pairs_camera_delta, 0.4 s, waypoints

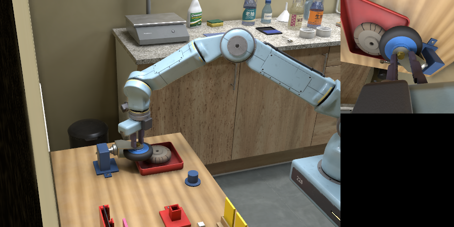R -101 90 1371, -2 89 45, -66 32 -68, 23. Base. Camera 795, 2 -89 -45

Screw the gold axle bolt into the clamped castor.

position x=-1 y=+1 z=+0 rotation rx=+0.0 ry=-0.3 rz=-0.2 grip=-23 | base forward=+0 left=+0 turn_left=+0.0
